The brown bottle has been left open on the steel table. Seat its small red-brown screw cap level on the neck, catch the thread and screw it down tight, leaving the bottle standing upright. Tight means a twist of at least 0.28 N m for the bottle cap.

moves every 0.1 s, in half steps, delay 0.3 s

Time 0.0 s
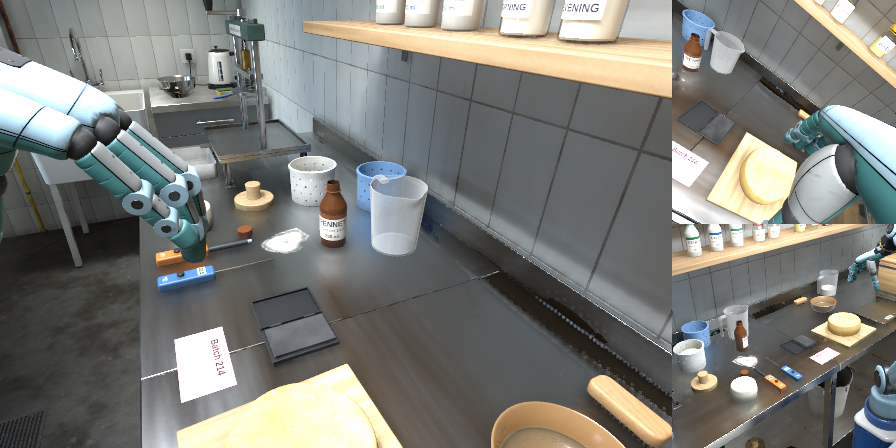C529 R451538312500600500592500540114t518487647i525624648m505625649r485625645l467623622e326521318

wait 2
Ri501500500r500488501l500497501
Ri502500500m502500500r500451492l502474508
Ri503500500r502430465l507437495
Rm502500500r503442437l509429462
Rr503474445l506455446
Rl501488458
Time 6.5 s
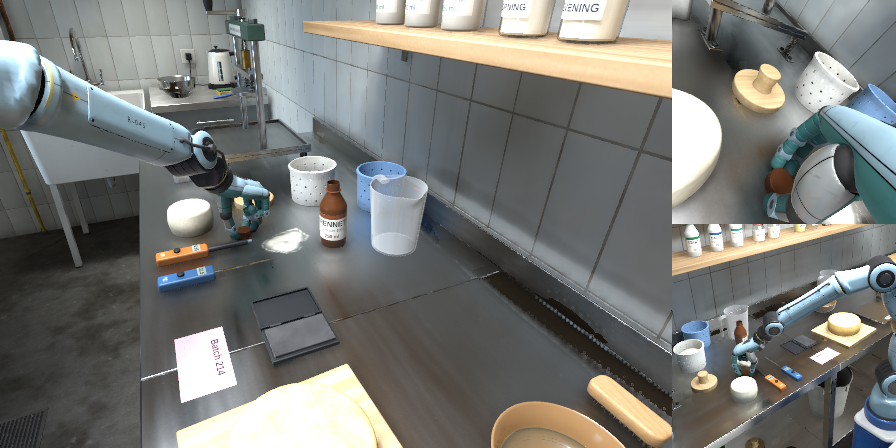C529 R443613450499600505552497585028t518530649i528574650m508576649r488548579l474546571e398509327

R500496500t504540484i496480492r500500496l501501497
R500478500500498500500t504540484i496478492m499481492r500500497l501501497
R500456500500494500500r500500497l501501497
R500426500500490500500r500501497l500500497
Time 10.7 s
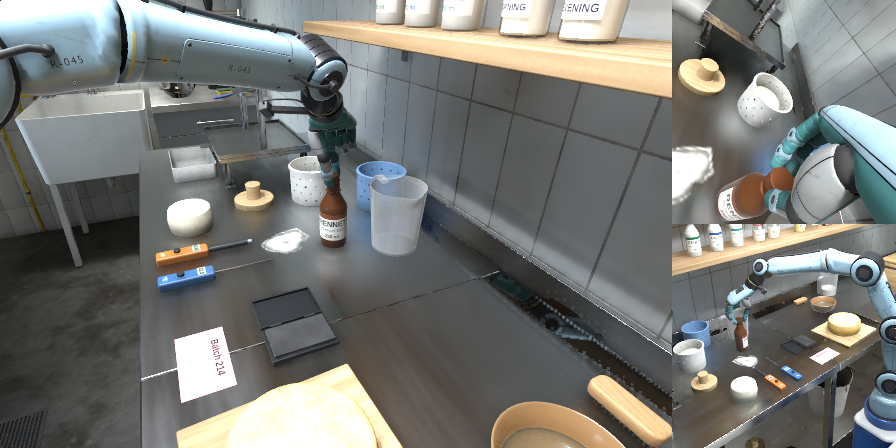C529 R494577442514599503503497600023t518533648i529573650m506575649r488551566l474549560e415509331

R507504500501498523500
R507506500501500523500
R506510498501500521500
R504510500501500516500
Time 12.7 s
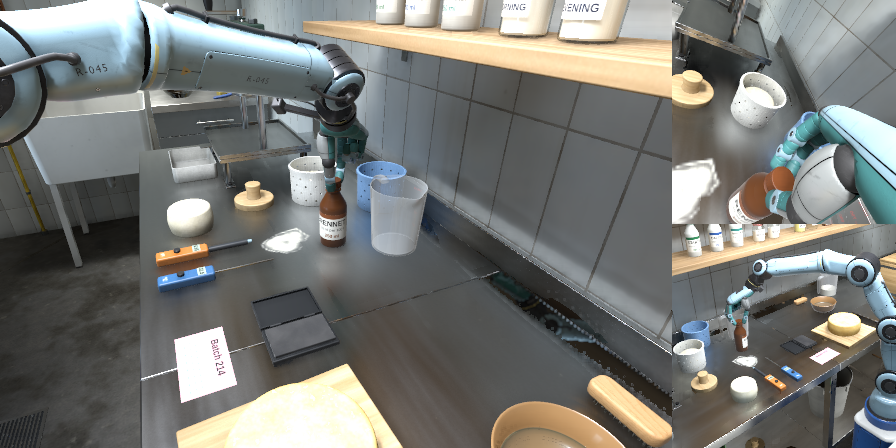C529 R495579443498600505517496599023t517533648i528573649m506575648r488551566l474549560e419510333

R499534498497578499500
R501532497497580499500
R501532497497584499500
R502532499499586498500
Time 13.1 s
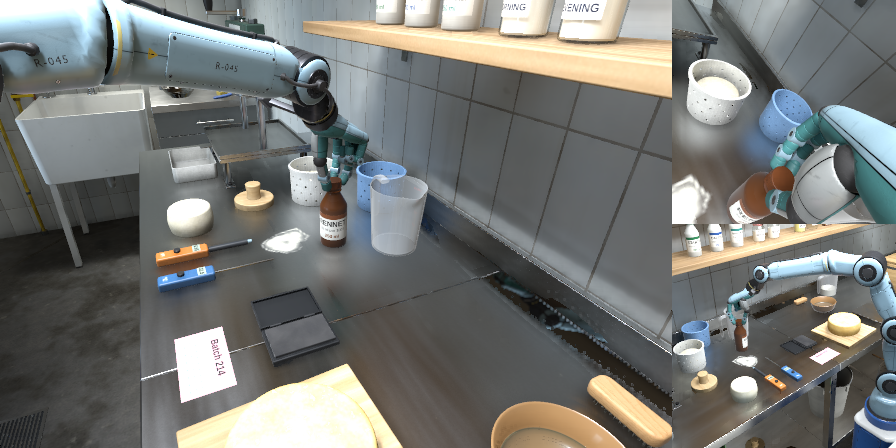C529 R495579442499600505560497580023t517533648i529573649m506575648r488551566l474549560e412508330

R502532499497590499500
R502532499497590499500
R502532496497592499500
R501532497496592500500
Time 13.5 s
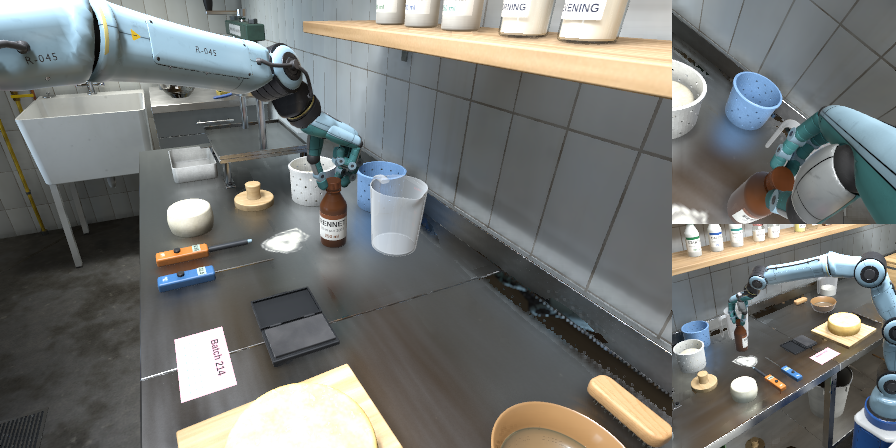C529 R495579442501600505589497546023t517533648i529573649m506575648r488551566l474549560e410508332

R500532496496590500500
R501532497496590500500
R500532496496590500500
R499534498494590502500
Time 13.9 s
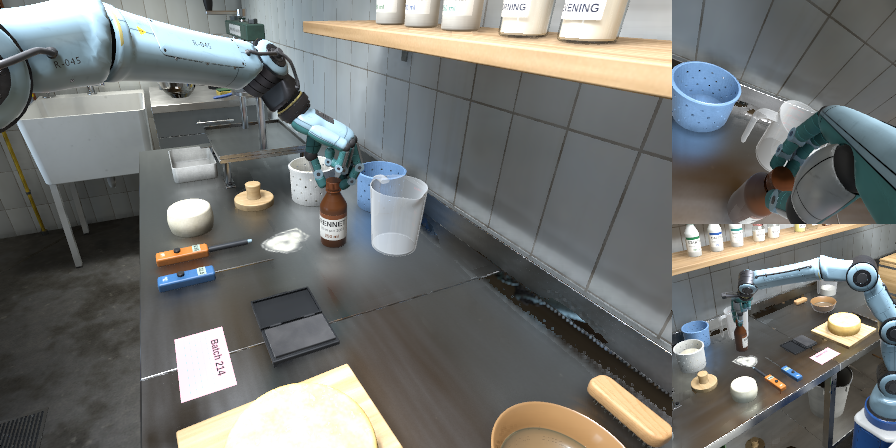C529 R496579442503600505600497498023t518533648i529573649m506575648r488551566l474549560e411511341

R499532498494588502500
R497534499494580502500
R499532498495566503500
R499526498495550503500
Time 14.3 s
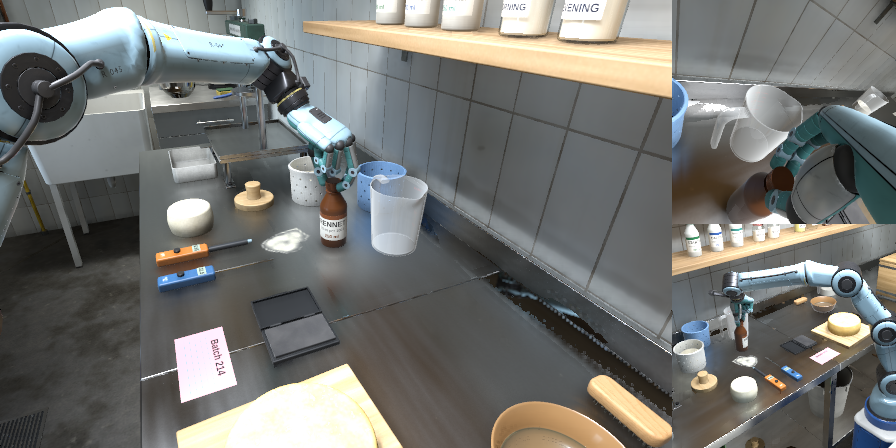C529 R496579442505600503587497451023t518533648i529573649m506575648r488551566l474549560e415517354

R499512498
R499504498
R499504498
R500504500
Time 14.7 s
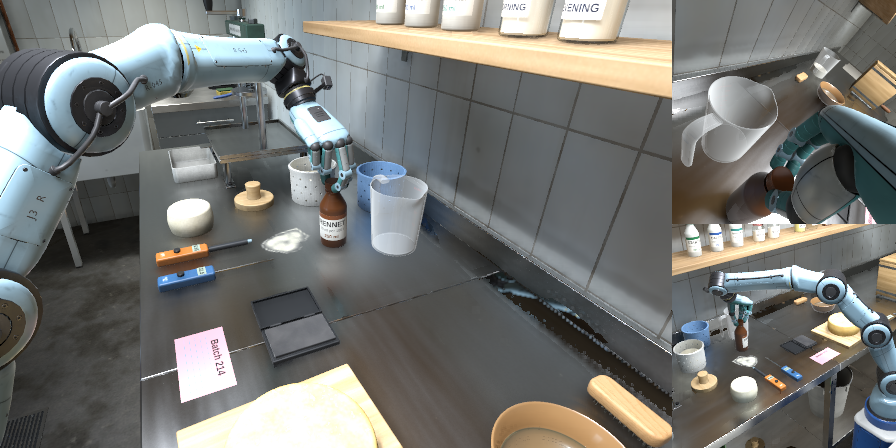C529 R496580441505600501564498424023t518533648i529573649m506575648r488551566l474549560e421524365

hold
hold
hold
R500504500t502523493i498488496m500489496
